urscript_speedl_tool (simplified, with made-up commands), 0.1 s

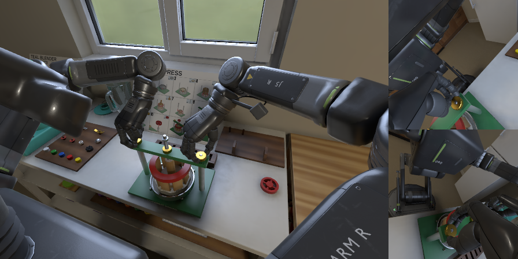R 6 363 329, 0 100 0, -92 0 -40, 20, tips 10 29 124, 25 63 125, 7 65 125, -10 42 56, -22 42 51. L -195 362 397, -1 100 -1, 58 1 81, 0, tips 4 -57 114, 24 -59 126, 2 -60 126, -11 -43 56, -22 -42 51. Base. Camera 1288, -2 64 77, 100 4 0

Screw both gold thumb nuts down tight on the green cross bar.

right: speedl(in_tool([0.000, 0.000, 0.000, 0.05, 0.03, 0.40]), a=5)
right: rq_move(242)
right: set_thumb([0.000, 0.000, 0.000])
right: set_index([0.000, 0.000, 0.000])
right: set_middle([0.000, 0.000, 0.000])
right: set_ring([0.000, 0.000, 0.000])
right: set_little([0.000, 0.000, 0.000])
left: speedl(in_tool([0.000, 0.000, 0.000, 0.00, 0.00, 0.00]), a=5)
left: rq_move(255)
left: set_thumb([0.000, 0.000, 0.000])
left: set_index([0.000, 0.000, 0.000])
left: set_middle([0.000, 0.000, 0.000])
left: set_ring([0.000, 0.000, 0.000])
left: set_little([0.000, 0.000, 0.000])
set_base([0.000, 0.000, 0.00])
